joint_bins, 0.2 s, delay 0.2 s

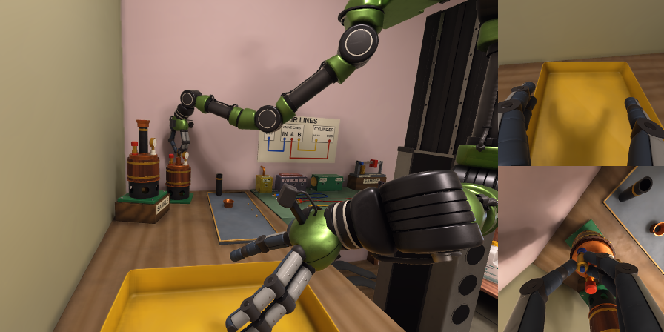R joints 30 42 65 -8 -68 -169, 668 -582 218, 0 0 -100, -75 66 0, 10, tips 0 -14 146, 12 12 148, -12 14 147. L joints 25 -6 107 61 -85 38, 565 267 150, 81 -12 -58, -16 -99 -3, 126, tips 0 75 145, 12 -74 147, -12 -74 147. Torso joints 738. Base. Camera 640 551 361, -25 -95 -18, -97 25 6

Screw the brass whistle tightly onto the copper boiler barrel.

126 130 123 112 126 153 0 128 137 124 128 120 126 128 124 126 128 128 128 128 128 128 255 128 128 128 128 128 128 128 128 128 128 128 128 128
